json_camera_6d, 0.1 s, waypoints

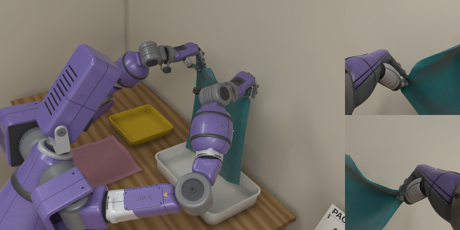R 241 -73 1390, 39 37 84, 54 -83 12, 0, tips 17 40 125, 22 52 126, 8 50 125, -12 47 122. L 106 -181 1563, 53 48 70, -70 71 5, 1, tips 15 -38 124, 22 -54 126, 1 -53 127, -12 -48 122. Base. Camera 2022, 5 -82 -57
{"right": {"position": [0.241, -0.073, 1.390], "rotation": [-0.747, -0.408, 0.525, 0.541, -0.832, 0.122], "gripper": 0.000, "thumb": [0.017, 0.040, 0.125], "index": [0.022, 0.052, 0.126], "middle": [0.008, 0.050, 0.125], "ring": [-0.012, 0.047, 0.122]}, "left": {"position": [0.106, -0.181, 1.563], "rotation": [0.475, 0.519, -0.711, -0.704, 0.709, 0.048], "gripper": 0.001, "thumb": [0.015, -0.038, 0.124], "index": [0.022, -0.054, 0.126], "middle": [0.001, -0.053, 0.127], "ring": [-0.012, -0.048, 0.122]}, "base": [0.000, 0.000, 0.000]}

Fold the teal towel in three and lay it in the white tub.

{"right": {"position": [0.260, -0.041, 1.427], "rotation": [-0.747, -0.408, 0.525, 0.541, -0.832, 0.122], "gripper": 0.000, "thumb": [0.020, 0.079, 0.102], "index": [0.018, 0.026, 0.113], "middle": [0.005, 0.038, 0.119], "ring": [-0.012, 0.047, 0.122]}, "left": {"position": [0.125, -0.147, 1.601], "rotation": [0.475, 0.519, -0.711, -0.704, 0.709, 0.047], "gripper": 0.000, "thumb": [0.021, -0.076, 0.103], "index": [0.019, -0.029, 0.114], "middle": [0.005, -0.039, 0.119], "ring": [-0.012, -0.047, 0.122]}, "base": [-0.001, 0.000, 0.000]}
